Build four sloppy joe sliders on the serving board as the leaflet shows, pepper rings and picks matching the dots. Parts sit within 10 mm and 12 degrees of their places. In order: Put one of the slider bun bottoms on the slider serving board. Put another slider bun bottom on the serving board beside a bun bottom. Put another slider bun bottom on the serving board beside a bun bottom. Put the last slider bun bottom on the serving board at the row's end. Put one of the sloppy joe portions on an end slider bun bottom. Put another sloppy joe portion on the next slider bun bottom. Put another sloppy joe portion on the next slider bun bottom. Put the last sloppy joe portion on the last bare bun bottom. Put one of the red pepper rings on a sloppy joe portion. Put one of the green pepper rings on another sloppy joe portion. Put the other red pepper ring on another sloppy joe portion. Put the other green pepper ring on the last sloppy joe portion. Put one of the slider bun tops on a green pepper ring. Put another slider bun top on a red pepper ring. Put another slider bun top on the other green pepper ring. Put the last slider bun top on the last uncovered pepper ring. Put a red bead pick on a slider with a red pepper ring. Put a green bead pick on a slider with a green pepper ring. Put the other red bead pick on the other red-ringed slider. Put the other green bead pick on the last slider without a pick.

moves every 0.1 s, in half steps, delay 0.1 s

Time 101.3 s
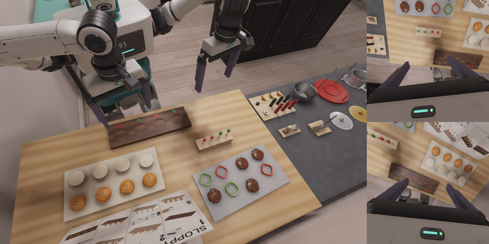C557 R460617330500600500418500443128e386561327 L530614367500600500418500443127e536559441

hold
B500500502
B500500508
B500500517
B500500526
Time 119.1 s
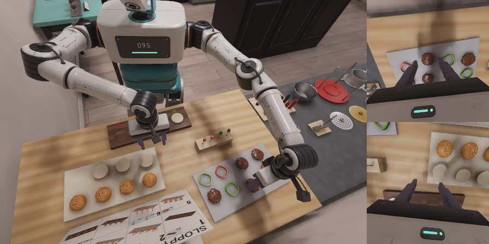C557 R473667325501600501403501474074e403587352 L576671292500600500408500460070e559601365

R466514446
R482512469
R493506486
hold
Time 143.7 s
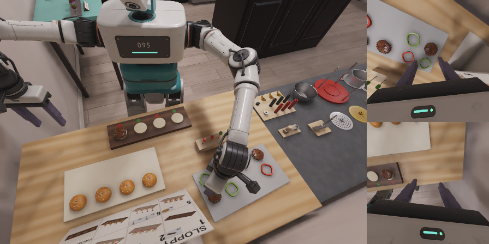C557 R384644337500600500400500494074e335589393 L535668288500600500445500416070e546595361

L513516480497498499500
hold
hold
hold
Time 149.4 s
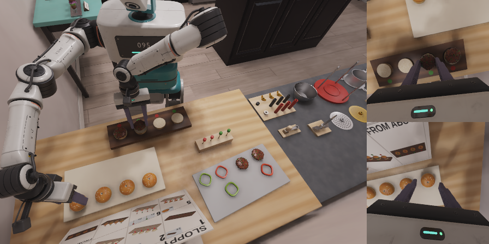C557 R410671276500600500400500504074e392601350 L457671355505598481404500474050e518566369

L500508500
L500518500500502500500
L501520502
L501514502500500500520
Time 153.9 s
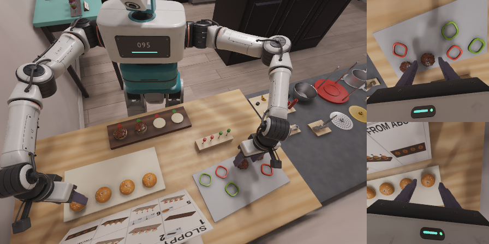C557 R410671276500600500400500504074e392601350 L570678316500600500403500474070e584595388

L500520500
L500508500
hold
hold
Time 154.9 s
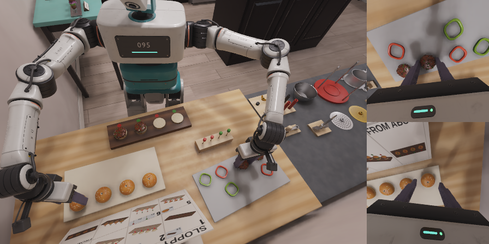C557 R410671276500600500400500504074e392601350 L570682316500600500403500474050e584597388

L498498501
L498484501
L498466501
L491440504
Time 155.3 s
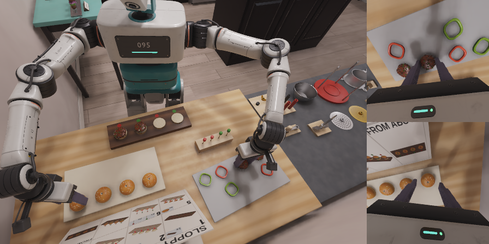C557 R410671276500600500400500504074e392601350 L570679316500600500403500474049e585595388

L478418510e498460511
L457420522e499460513
L436436533
L419462541
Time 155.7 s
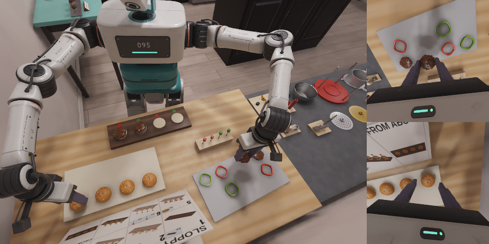C557 R410671276500600500400500504074e392601350 L563663319500600499403500474049e585588392

L410484545
L407498547
L407502547e487482492
L406504546
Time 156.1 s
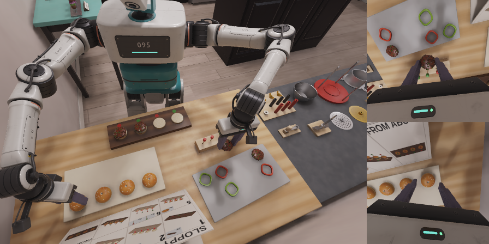C557 R410671276500600500400500504074e392601350 L543660330501600499403500474049e584584392

L406502546
L407504547
L407504547e468480473
L407504547e460476469
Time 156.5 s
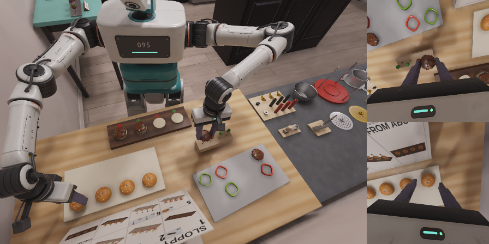C557 R410671276500600500400500504074e392601350 L522661340501600499403500474049e578580387

L407502547e456478467
L407502547e451478465
L407502547
L406504546
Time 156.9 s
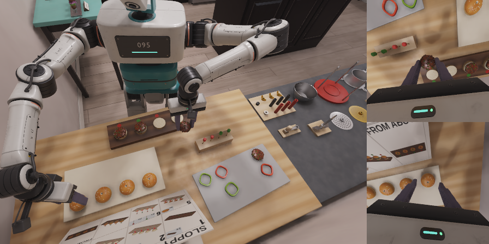C557 R410671276500600500400500504074e392601350 L502661351501600500403501474049e567575379

L407510545
L416526544e425490463
L427538539
L455540523
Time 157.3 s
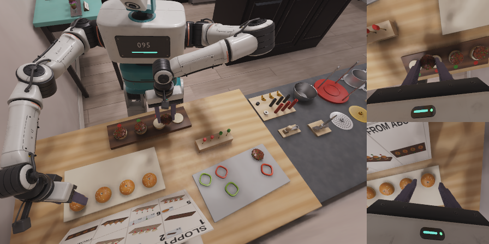C557 R410671276500600500400500504074e392601350 L482665360501600500403501474049e550573370

L481534508
L497520499
L500506500
L500500500
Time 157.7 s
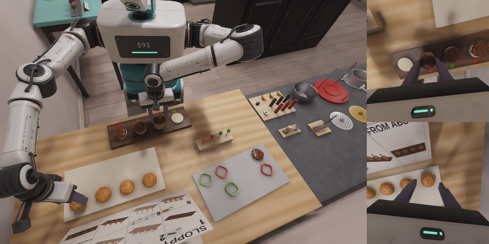C557 R410671276500600500400500504074e392601350 L478671362500600500403500474049e547575368

hold
L502502499
L502510499
L502520499
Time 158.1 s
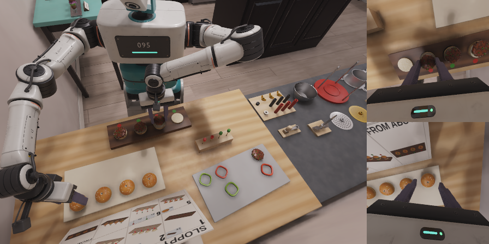C557 R410671276500600500400500504074e392601350 L478672362500600500403500474049e548576368

L500518500
L500512500500500500521
hold
hold
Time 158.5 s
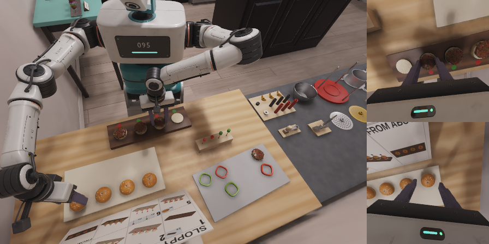C557 R410671276500600500400500504074e392601350 L478675362500600500403500474049e547577367

hold
hold
hold
L500496500
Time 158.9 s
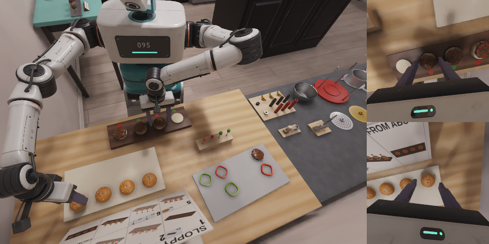C557 R410671276500600500400500504074e392601350 L478675362500600500403500474070e547577367

L500482500
L503464498
L523442492
L549428484e554472541
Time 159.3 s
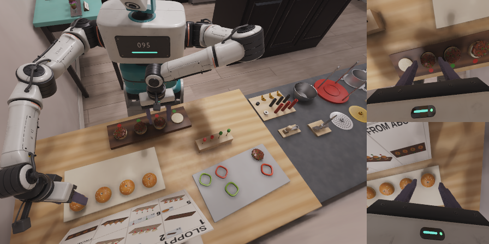C557 R410671276500600500400500504074e392601350 L480667361500600500403500474070e551574370

L577444478
L595468470
L605490466
L607500465e574524550
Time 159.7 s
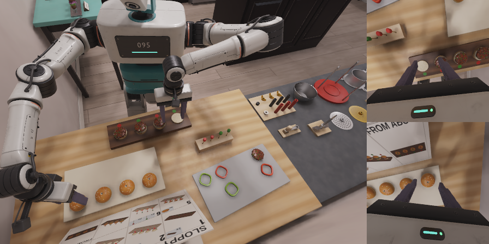C557 R410671276500600500400500504074e392601350 L500659355499600500403499474070e569575381

L608504467e565524551
L607504465e558528551
L607504465e551530548
L607504465e541526544
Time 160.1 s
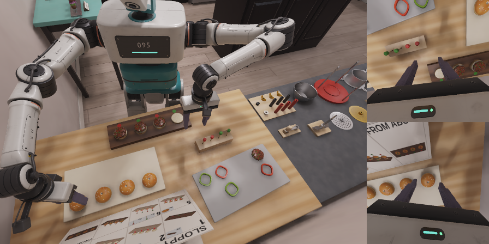C557 R410671276500600500400500504074e392601350 L523659348499600500403499475070e583581393

L608504464
L607504465
L607506465
L607504465
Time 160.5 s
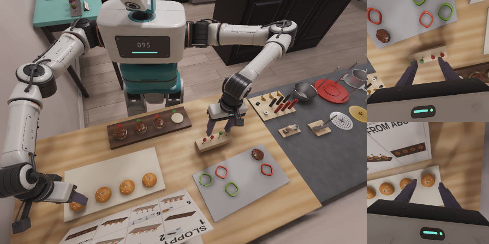C557 R410671276500600500400500504074e392601350 L547660340499600500403499474070e591588401

L607502465
L605504464e506508508
L605506464e502504503
L605508464e499504496
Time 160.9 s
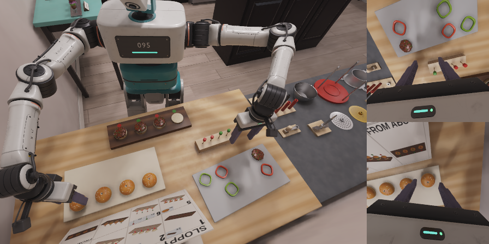C557 R410671276500600500400500504074e392601350 L570661332499600500403499474070e593591404

L600524467
L588538470
L554542481
L521536488
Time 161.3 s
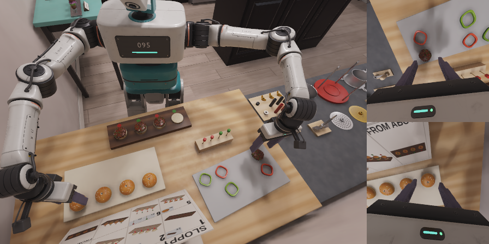C557 R410671276500600500400500504074e392601350 L589668327499600501403499474070e592594401

L504522495
L501508497
hold
hold
L500512500
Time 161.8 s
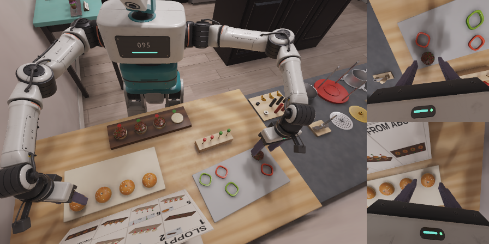C557 R410671276500600500400500504074e392601350 L589671326500600500403500474070e592595401

L500528500e503520498
L501540502
L501544502
L500534500
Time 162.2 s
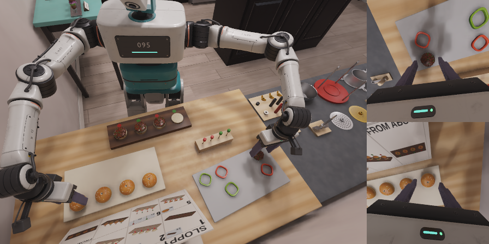C557 R410671276500600500400500504074e392601350 L590678326500600500403500474070e593599400

L499520498
L499508498
hold
hold
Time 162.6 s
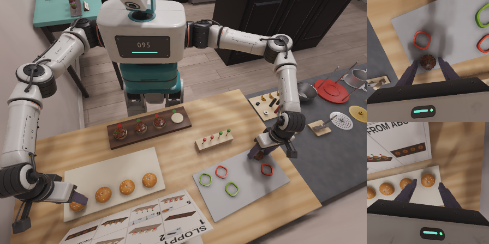C557 R410671276500600500400500504074e392601350 L589682326500600500403500474070e592599400

L500500500500500500477
hold
hold
hold
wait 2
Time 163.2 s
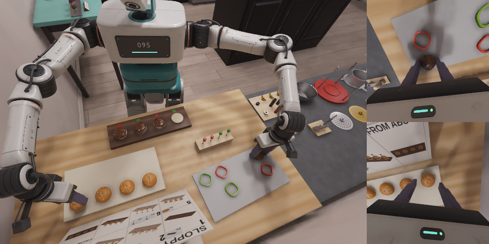C557 R410671276500600500400500504074e392601350 L589682326500600500403500474050e592599400

L500490500
L500472500
L492446503
L481420510
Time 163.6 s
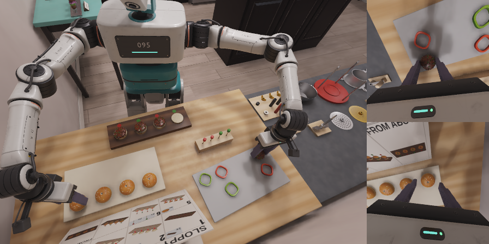C557 R410671276500600500400500504074e392601350 L589675326500600500403500474050e593598401

L461416521
L434430531
L415456542e504480521
L404480547
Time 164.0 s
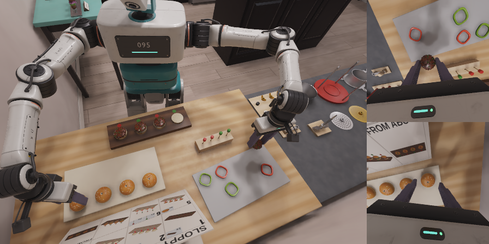C557 R410671276500600500400500504074e392601350 L576660333501600499403500474050e594593406

L401498549
L398504549503500501500
L396504550
L396504550
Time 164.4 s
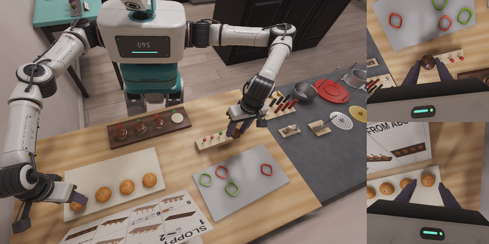C557 R410671276500600500400500504074e392601350 L554660344501600500403501474050e594592407

L396506550e488484479
L396506550e481474472
L396504550
L398504549
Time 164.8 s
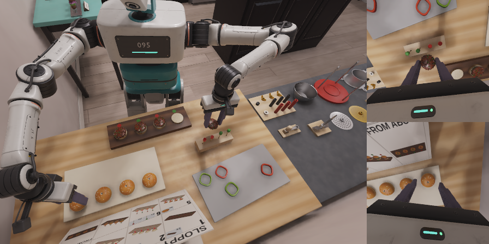C557 R410671276500600500400500504074e392601350 L531661354502600500403501474050e590587400

L396506550
L396508550e450466442
L399518547e440468439
L407532545e435480435
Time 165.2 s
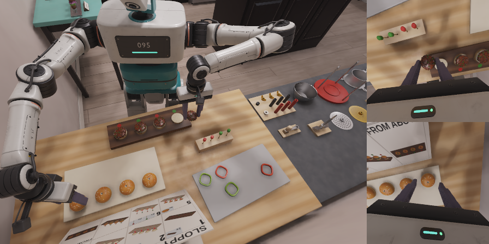C557 R410671276500600500400500504074e392601350 L509663365502600500403502474050e579580387

L429542535
L460542519
L483532507
L496516501
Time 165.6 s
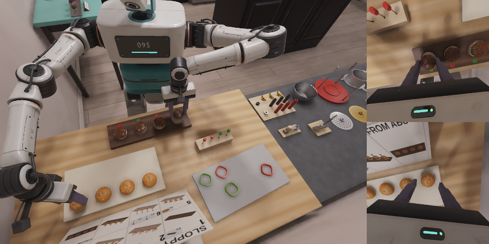C557 R410671276500600500400500504074e392601350 L500671370501600500403501474050e570581378

hold
hold
L500510500499500503500
L499520503
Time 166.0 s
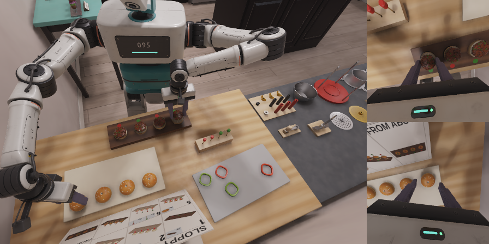C557 R410671276500600500400500504074e392601350 L499672370500600500403500474050e571582378

L501518502
L500512500500500500520
hold
hold
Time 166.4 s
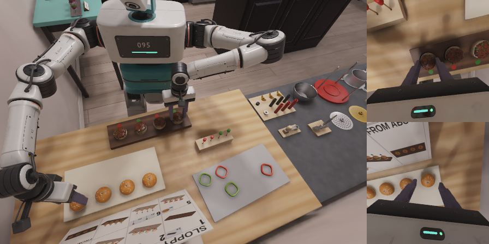C557 R410671276500600500400500504074e392601350 L499675370500600500403500474050e571583378

hold
hold
hold
L500498500
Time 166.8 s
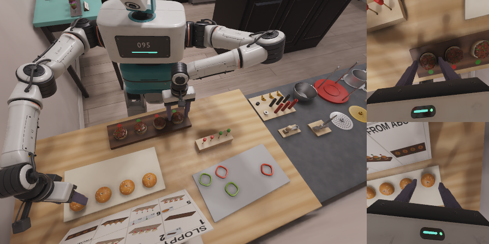C557 R410671276500600500400500504074e392601350 L499675370499600500403500474070e571583378

L500484500
L505466497500498500500
L523446485500492500500
L545434470500486500500e541480552
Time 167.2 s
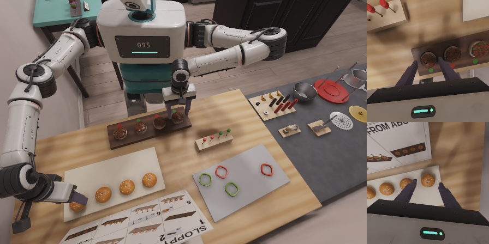C557 R410671276500600500400500504074e392601350 L502668369499600500404499472070e574581382

L568450457500478500500e549494559
L584474449500474500497e549512556
L592490444502472499500
L594498443501470497500
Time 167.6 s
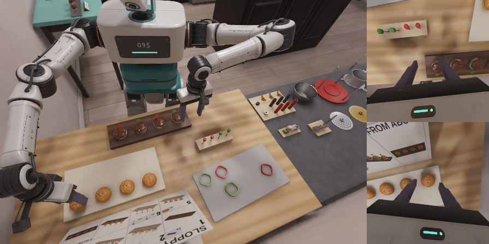C557 R410671276500600500400500504074e392601350 L519660358498600500411499454070e585583394

L592504444498470497500
L593504441498472497500
L594504443499472498500
L593502441499470498500e510510515
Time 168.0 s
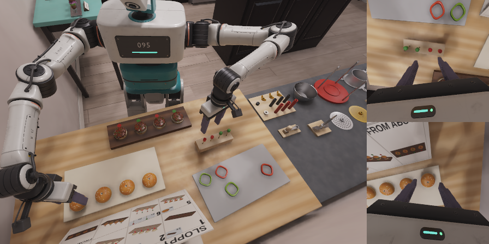C557 R410671276500600500400500504074e392601350 L539661345499600500423499436067e590588401

L593502441499470498500e504504507
L591502442499472498500
L591504442499472498500
L593502441499470498500
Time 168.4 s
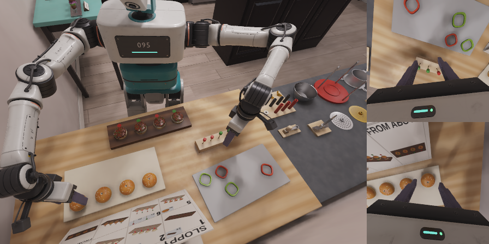C557 R410671276500600500400500504074e392601350 L559661333499600500439499421067e591590401

L593502441501470497500
L591502442501472497500
L590504440498472497500e478498464
L590508440498472497500
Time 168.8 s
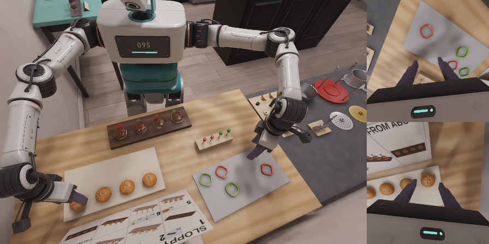C557 R410671276500600500400500504074e392601350 L580662320499600501459500409067e588591394

L585524444498472497500
L574538449499476498500
L546542467499486498500
L518536483498494497500
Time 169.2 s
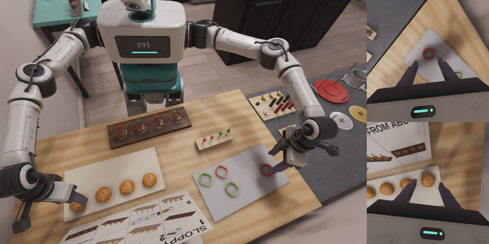C557 R410671276500600500400500504074e392601350 L595669310499600501475501403067e581596383

L503522493
L501508497
hold
hold
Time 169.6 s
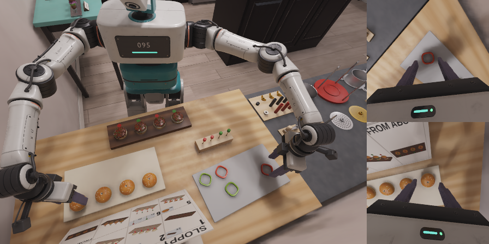C557 R410671276500600500400500504074e392601350 L596671310500600500475500403067e581597383

L500512500500498500500
L500524500500496500500
L499538498500496500500
L499544498
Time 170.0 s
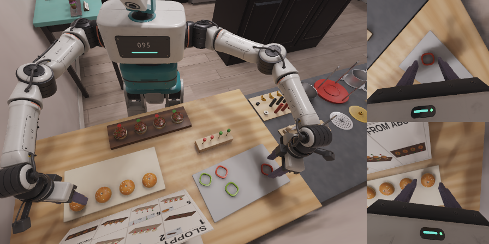C557 R410671276500600500400500504074e392601350 L596676310500600500477500403067e581599383

L500536500
L500522500
hold
L500502500
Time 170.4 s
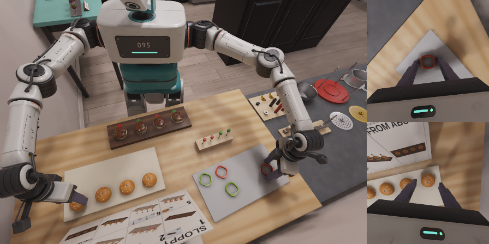C557 R410671276500600500400500504074e392601350 L596682309500600500478500403067e581602382

L500500500500500500478
hold
hold
hold
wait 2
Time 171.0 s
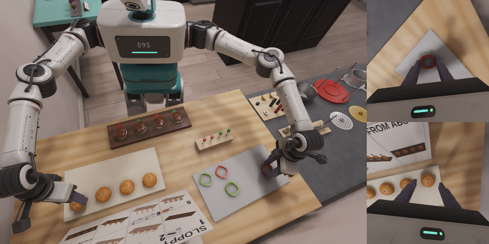C557 R410671276500600500400500504074e392601350 L596682309500600500478500403049e581602382

L500498500
L500482500
L496462501
L483434504
